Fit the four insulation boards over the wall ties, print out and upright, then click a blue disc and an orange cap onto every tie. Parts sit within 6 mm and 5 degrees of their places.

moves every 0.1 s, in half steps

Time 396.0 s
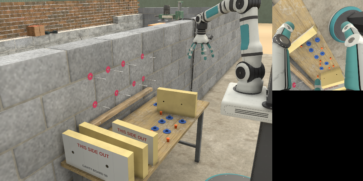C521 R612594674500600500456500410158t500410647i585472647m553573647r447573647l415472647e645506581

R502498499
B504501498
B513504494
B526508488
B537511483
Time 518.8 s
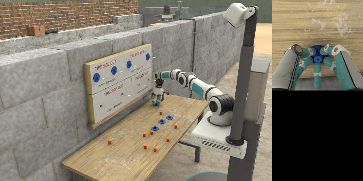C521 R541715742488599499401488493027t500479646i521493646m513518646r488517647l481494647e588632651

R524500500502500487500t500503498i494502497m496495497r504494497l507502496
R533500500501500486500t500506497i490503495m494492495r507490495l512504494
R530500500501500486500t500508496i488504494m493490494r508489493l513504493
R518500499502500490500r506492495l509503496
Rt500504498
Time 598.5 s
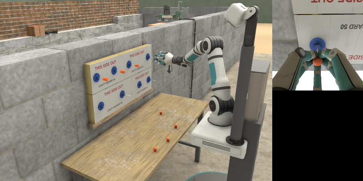C521 R538610728415499553470419450012t500486646i513496646m507511646r491512646l486496645e613565607

R496498501t498515490i479507485m487483485r512487490l517504490
R487498507t498521485i471509477m482476477r517479482l525507482
R480498513t498521486i471509477l526507482
R477496513t498520486r518479481
R474496516t500519487i473509479m484475478r518477478l527508479
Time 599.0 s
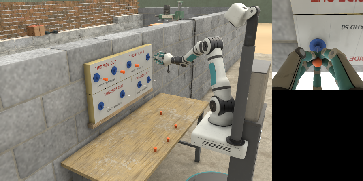C521 R537610730415499553470419450011t500487645i512496644m506511645r491511645l486496645e612565608

Rm484476479l527508480
hold
hold
R484496509t500510494i485505491m491487491r510488491l514504491
R491496505t500500501i499500500m500499500r500499500l501500500
R497496500t500499500i501500500m500501500r500501500l499500500
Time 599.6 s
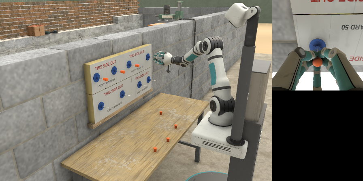C521 R537610730415499553470419451012t500486645i513495645m507511645r490510645l486496645e612565608

R504496496
R513498491t500500498m500500499r500500499
R523498484501500499500t500500499i500500499m500500499r500500499l500500499
R535502473500502497500t500496499i504499499m503504499r498503499l496499499
R543510461500506494500t500491500i510497500m507508500r495508500l492497500
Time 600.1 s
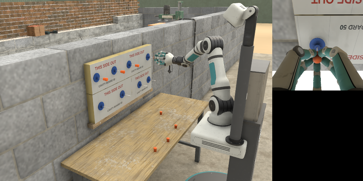C521 R540610727415500553469419450019t500483645i515494645m509514645r488514646l482495645e614564605

R536528451501514486500t500488501i512497501m509511501r494511500l488495500
R525546450500520476500m506508502r495509502l491497502
R515560454496522471500i505499501m503504501r498504501l496498501
R510566461494522470500r500501501
R506570468493520469500
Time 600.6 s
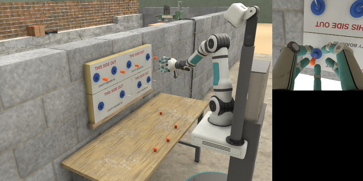C521 R547624715427517567445427459042t500471646i527491646m517523646r483523646l472491646e616559591

R501570477490518468500
R495570486487516468500
R491572490484516468500
R489572491482514468500
R486570491480512469500
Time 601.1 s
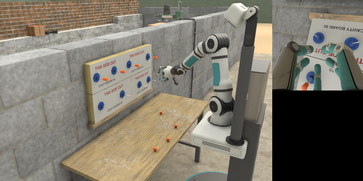C521 R546644712447544572421443477042t500471646i527491646m517524646r483523647l473491646e614559589

R486570488479510471500
R488570487477510472500
R491568484476508471500
R494566478474504472500
R497566476473502473500
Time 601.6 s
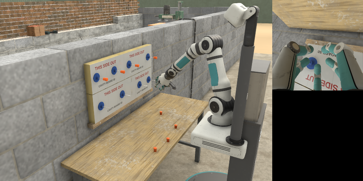C521 R544664708468571563407464494042t500471646i527491646m517524646r483523647l473491646e607561596

R498564474471500475500
R501560477470500476500
R505558479470498479500
R504558480468496480500
R504556480467494482500
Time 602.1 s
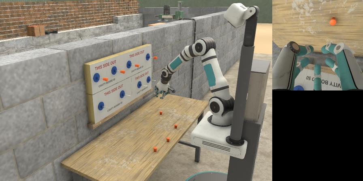C521 R545681701485590540401483500042t500471646i527491646m517524646r483523647l473491646e599566605

R502554482467494482500
R504552483467494484500
R502550482467492487500
R504550480468492489500
R502548482472492490500
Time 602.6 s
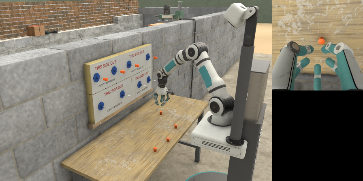C521 R545696695497599510400497496042t500471646i527491646m517524646r483523647l473491646e592576618

R501542486479494495500
R502524493489498497500
hold
R501498499500500500500
hold
R500500500m500499500r501499500l501500500
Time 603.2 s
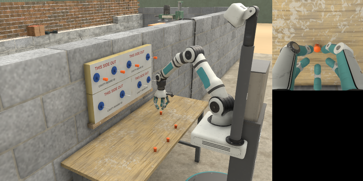C521 R545702693500600500400500493042t500471646i527491646m517524646r483523647l473491646e590581622

R500518500t500504500i496501500m497496500r503496500l504501500
R503538500t500508500i493503500m495493500r505493500l507503500
R503544500t500510500i490503500m494491500r506491500l510503500
R503540500t500511500i489504500m493490500r507490500l511504500
R501536499t500507500i494502500m496495500r502497499l506502500
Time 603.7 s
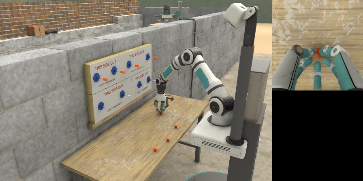C521 R546711693500600500400500493022t500481646i518494647m511515647r489515647l482494647e588584625

R501532499t500503498i495502497m496495497r504495496l506502497
R501520499t500506497i491503495m494491494r507491494l509503495
Rt500509495i487504492m491488491r510487492l513504492
Ri489504494m493490494r507490494l511504494
Rm493491494
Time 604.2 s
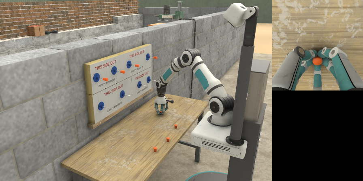C521 R546716693500600500400500493013t500485645i514495645m508511645r492511645l486495645e587587627

hold
R500494500
R500478500503500500500
R500464503507500502500
R501460510515502505500
